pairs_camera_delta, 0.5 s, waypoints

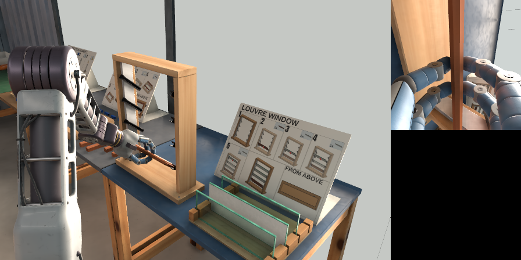R -175 85 1164, 54 36 76, 45 -89 10, 7, tips 18 -10 147, 18 13 146, -18 13 146, -18 -10 146. Camera 676, 0 -91 -41

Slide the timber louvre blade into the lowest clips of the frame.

position x=+17 y=+10 z=+23 rotation rx=+0.1 ry=+0.0 rz=-0.1 grip=-7 thumb thumb_x=+0 thumb_y=+9 thumb_z=-4 index index_x=+0 index_y=-12 index_z=-6 middle middle_x=+0 middle_y=-12 middle_z=-6 ring ring_x=+0 ring_y=+12 ring_z=-6
